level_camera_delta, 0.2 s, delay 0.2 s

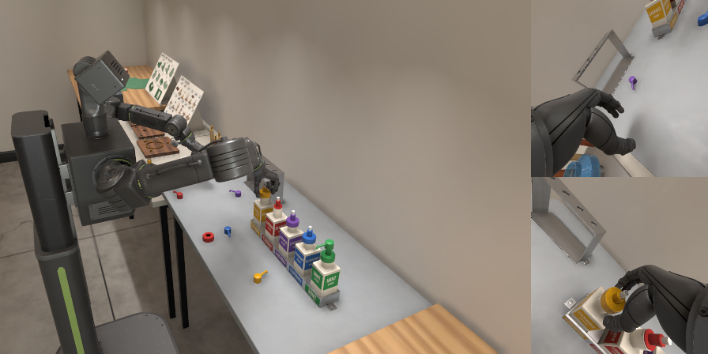R 25 672 1197, -1 100 -1, 81 2 58, 45, tips 13 10 104, 20 67 105, 6 68 105, -9 35 51, -18 34 46. L -239 739 1510, 0 100 0, -100 0 3, 45, tips 12 -11 104, 20 -68 105, 5 -68 106, -8 -34 55, -18 -33 50. Base. Camera 829, 2 45 89, 100 -4 0

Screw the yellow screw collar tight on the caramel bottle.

R501498503502395500499t500500500i500500500m500500500r500500503l500500503 L500500500500500500501t500500500i500501500m500500500r500500500l500500500
